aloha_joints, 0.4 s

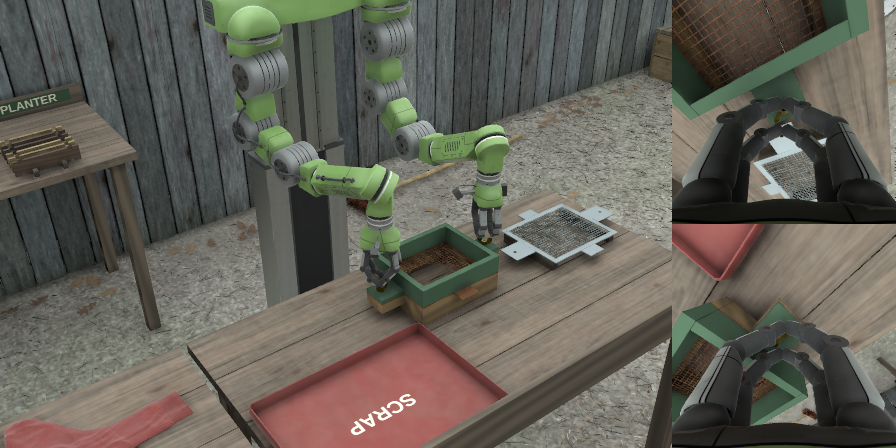R joints -8 -15 75 47 129 135 -88, 499 -138 108, 0 0 -100, -70 -72 0, 0, tips 18 -4 146, 18 6 146, -18 3 146, -18 -7 146. L joints 0 -6 50 71 114 155 87, 498 198 107, 0 0 -100, -89 45 0, 0, tips 18 5 146, 18 -8 146, -18 -8 146, -18 5 145. Torso joints 757. Base. Camera 1678 -981 1150, -73 45 -52, 55 83 -5
[0.001, -0.107, 0.879, 1.243, 1.983, 2.709, 1.511, 0.00, 0.018, 0.005, 0.146, 0.018, -0.008, 0.146, -0.018, -0.008, 0.146, -0.018, 0.005, 0.145, -0.143, -0.270, 1.314, 0.814, 2.257, 2.363, -1.541, 0.00, 0.018, -0.004, 0.146, 0.018, 0.006, 0.146, -0.018, 0.003, 0.146, -0.018, -0.007, 0.146, 0.757, 0.000, 0.000, 0.000]

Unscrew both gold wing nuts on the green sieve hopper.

[-0.001, -0.188, 1.056, 1.093, 2.097, 2.572, 0.658, 0.00, 0.018, 0.002, 0.145, 0.018, -0.005, 0.145, -0.018, -0.005, 0.145, -0.018, 0.001, 0.144, -0.141, -0.207, 1.144, 0.984, 2.172, 2.482, -0.660, 0.00, 0.018, -0.003, 0.145, 0.018, 0.003, 0.144, -0.018, 0.001, 0.144, -0.018, -0.003, 0.144, 0.757, 0.000, 0.000, 0.000]
